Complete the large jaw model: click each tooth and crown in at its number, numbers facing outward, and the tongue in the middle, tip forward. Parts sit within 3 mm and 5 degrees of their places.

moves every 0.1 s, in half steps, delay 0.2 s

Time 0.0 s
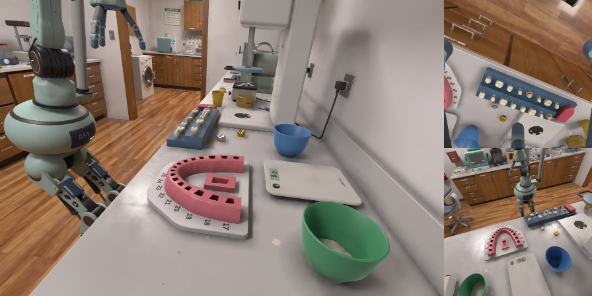C526 R420509434499600501519500598142t500418647i571541647m429541647e349440483

hold
B502498500
B506494501
B512489503
B518484504
B524478505
B528474505
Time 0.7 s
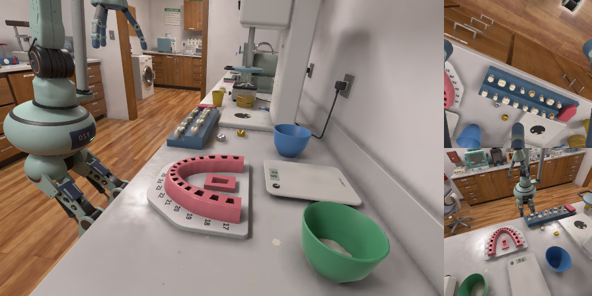C526 R423509431499600500519500598142t500418647i571541647m429541647e351440481

B532470506
B535468507
B537466508
B539465508
B539464508
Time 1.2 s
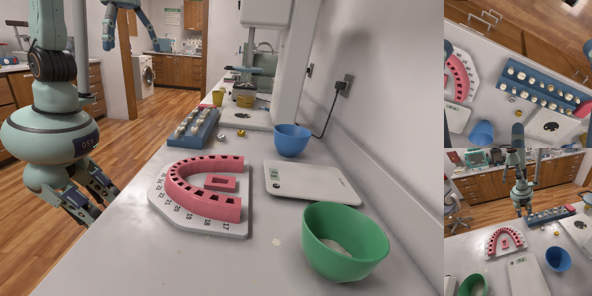C526 R438509414499600500516500599142t500418647i571541647m429541647e364440464

B538465508
B536467507
B533469506
B530472506
B526476506
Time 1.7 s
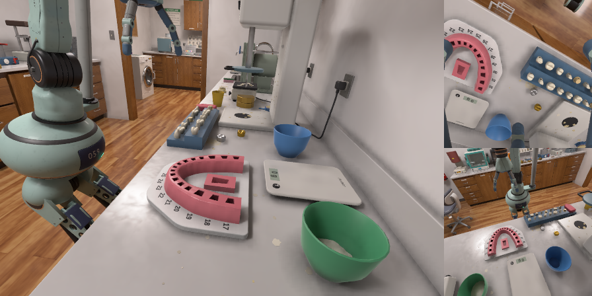C526 R457509394499600501514500599142t500418647i571541647m429541647e381440442

B521481505
B516486503
B510491502
hold
hold
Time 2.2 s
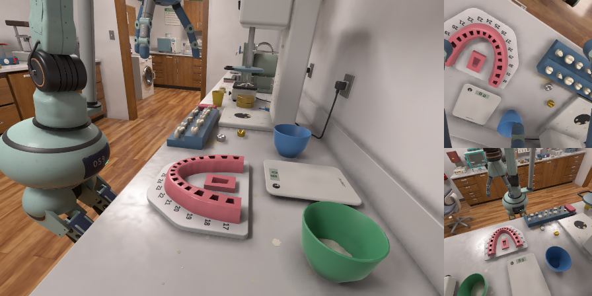C526 R468509383499600501512500599142t500418647i571541647m429541647e393440428

hold
hold
hold
hold
hold
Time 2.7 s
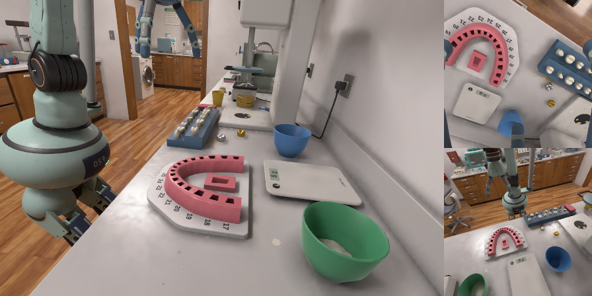C526 R468509384499600500512500599142t500418647i571541647m429541647e394440427

R497510515500504497500
R496524535499510493500
R492538555499514490500
R491548569499518487500
R491556582500522484500
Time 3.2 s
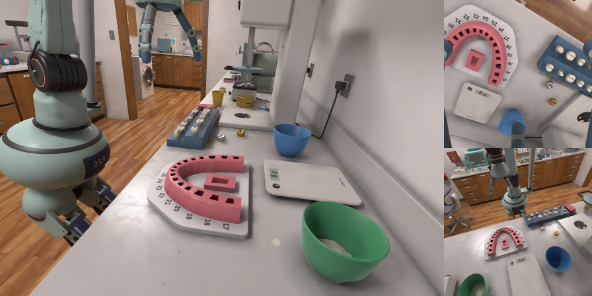C526 R468512388503600500517500599142t500418647i571541647m429541647e391439429

R489562591501524483500
R488564593503526482500
R488564593504526480500
R488566593506524482500
R489570594506524482500
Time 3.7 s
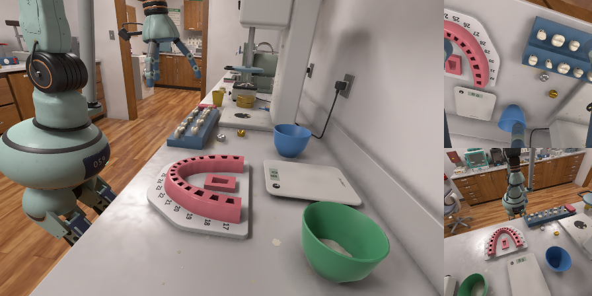C526 R466529411517598497538496593142t500418647i571541647m429541647e376438433

R491578587507522483500
R492586576507518483500
R494590561505514488500
R497588545505510490500
R498556525505506496500
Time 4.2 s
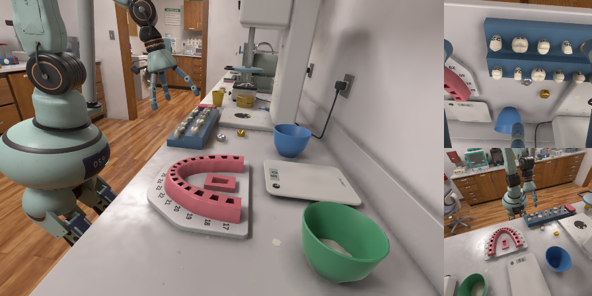C526 R463549434532595495554486583142t500418647i571541647m429541647e373438428

hold
hold
hold
R504498517500500497500
R510496539500500494500
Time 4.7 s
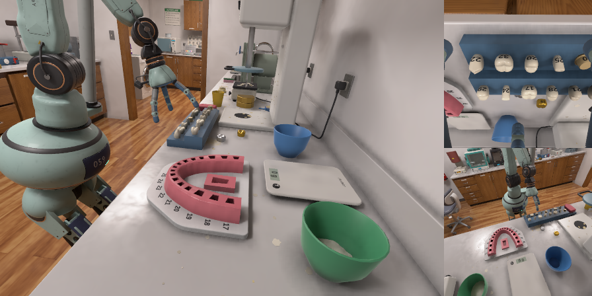C526 R463559438534594496557483580142t500418647i571541647m429541647e382438428

R515498569499500493500
R519500592499500490500
R522502605499500487500
R524502607499500487500
R522506605501498489500
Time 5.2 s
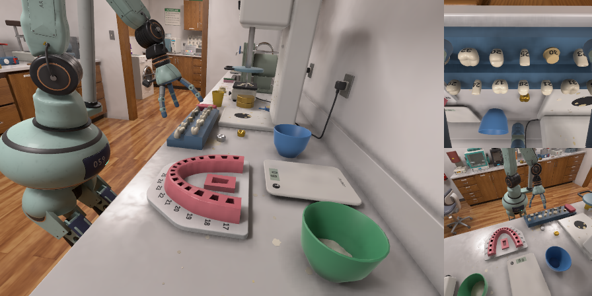C526 R467558455540591495556480581142t500418647i571541647m429541647e387439428

R521512601501498489500
R517520578501500492500
R511524552500500494500
R505516524
hold
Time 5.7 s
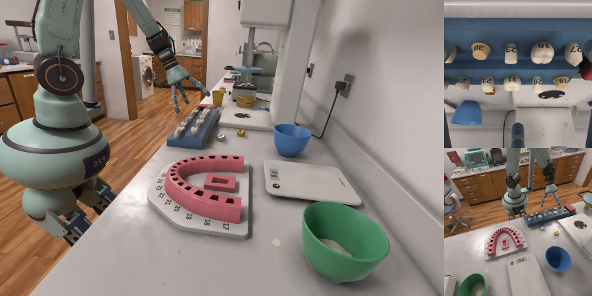C526 R473561478548587494554476581142t500418647i571541647m429541647e401442439

R500500500502500499500
hold
hold
R502488499
R500474494498498501500t500506500i495497500m505497500
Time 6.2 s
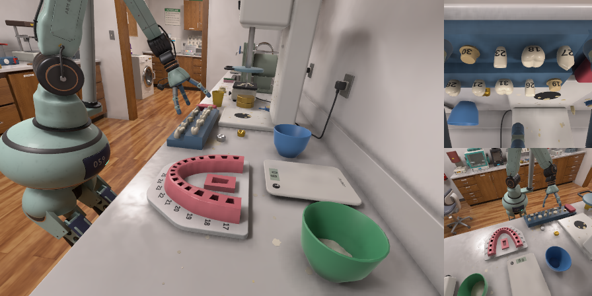C526 R473563481550587494553475581142t500418647i571541647m429541647e404443442

R500462482494488508500t500512500i490494500m510494500
R501460467489476518500t500511500i490494500m510494500
R503470455485464526500t500509499i491495499m509495499
R504484446485456532500t500506500i491495500m509495500
R503492442485450534500t500505500i490495500m510495500
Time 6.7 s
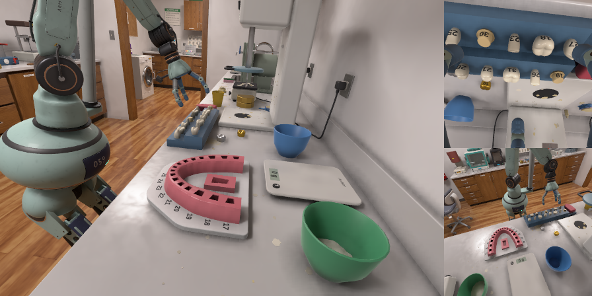C526 R473555476542590495545484588124t500430647i560535647m440535647e399441436

R503498439486446536500t500506500i490494500m510494500
R505506435489442536500t500507500i490494500m510494500
R505514435492442536500t500508500i490494500m510494500
R502522445496452530500t500508500i490494500m510494500
R500526460498464523500t500508500i490494500m510494500
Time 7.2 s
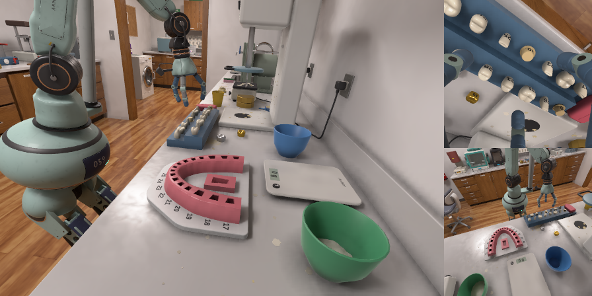C526 R473554462516599498505501600097t500439647i547527647m453527647e399441433

R499518480499480511500t500508500i490494500m510494500
Rt500508500i489494500m511494500
Rt500511500i489494500m511494500
R500500500t500512500i489494500m511494500
Rt500512500i489494500m511494500
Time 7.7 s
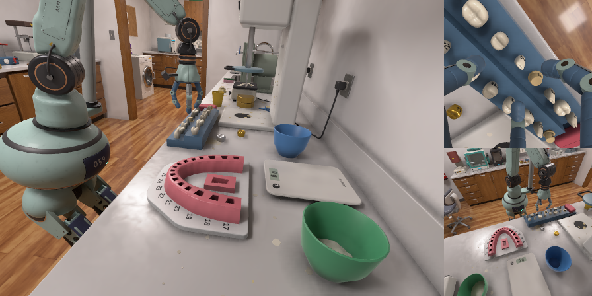C526 R473559453499600499478500597062t500453647i530518647m470518647e406443434

Rt500512500i490494500m510494500
Rt500512500i495497500m505497500
Rt500513500i496498500m504498500
Rt500505500i497498499m503498499
Rt500508497i487493494m513493494
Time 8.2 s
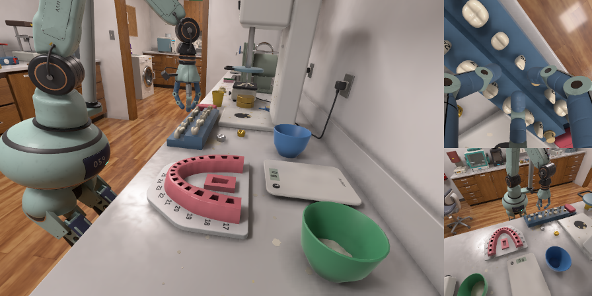C526 R473559453500600499478501597029t500473647i517510647m483510647e406443434

Rt500516492i477487486m523487486
R501506502t500504499i497498499m503498499
R500518503t500507498i495497497m505497497
R498530504501498502500t500495504i510508505m490508505
R500538503t500496503i509506504m491506504
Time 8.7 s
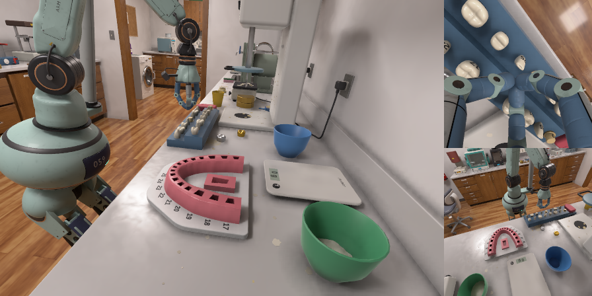C526 R473560453500600499478501597003t500486643i507502642m493502642e407443434

R500542500500500500500
R500540500
R500534500
R500528500
R500520500
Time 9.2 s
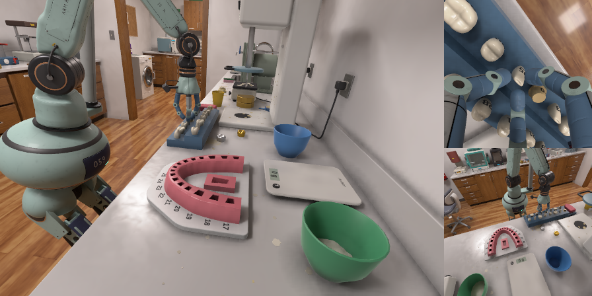C526 R473570454499600500477500597019t500482646i515509646m485508646e413446436

R500512500
hold
R500502500
Rt500505500i496498500m504498500
hold
Rt500505500i496498500m504498500
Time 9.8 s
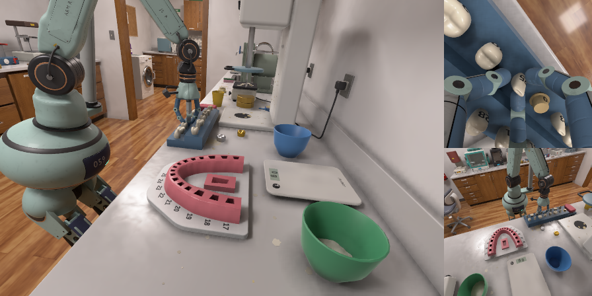C526 R473574454499600500477500597020t500482646i516509646m484509646e416447436

Rt500499500i500501500m504498500
Rt500503498i495497498m504498498
Rt500510495i488493493m511493493
Rt500513494i485491491m513492491
hold
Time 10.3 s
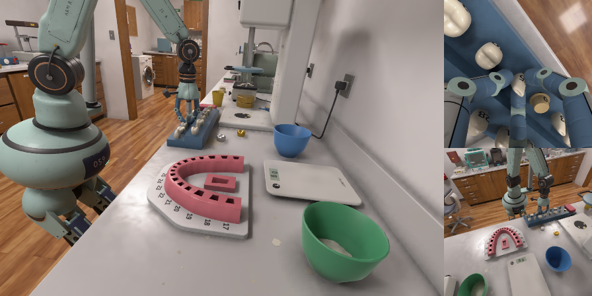C526 R473574454499600500477500597014t500485647i514508647m488507647e416447436

Rt500511495m512493493
hold
hold
R500488500
R500476500
R500462500
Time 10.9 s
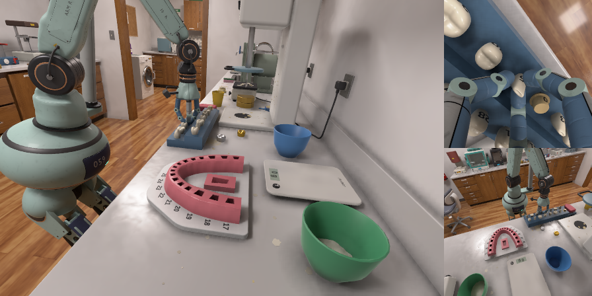C526 R473574454499600500477500597011t500487646i512507646m489507646e416447436

R500452500
R500444500
R500440497
R500438479
R503442455500502500500t500511494i486490491m513492492
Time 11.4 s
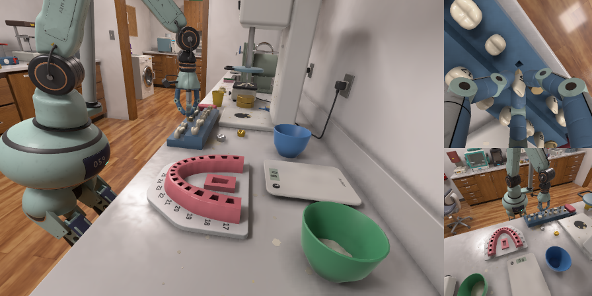C526 R473563454499600500477500597011t500487646i512508646m489507646e409444435

R505462427500504500500
R505480405500506500500t500513493i484488490m515491491
R506492388500506500500t500514492i482487488m517489489
R506498376498506501500t500515492m517489488
R505502371497506500500
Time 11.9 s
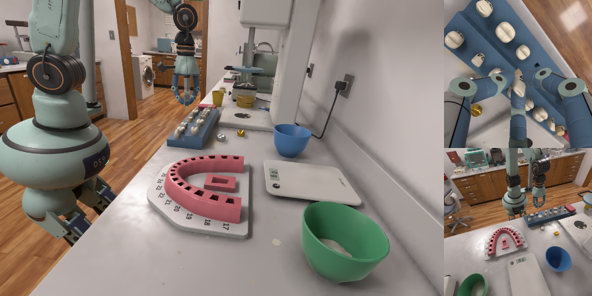C526 R474551439500600501480499598010t500487646i512507646m489507646e400441431

R506502370497506500500
R508502369497506500500
R506502370497506500500
R506502370497506500500
R506502370497506500500
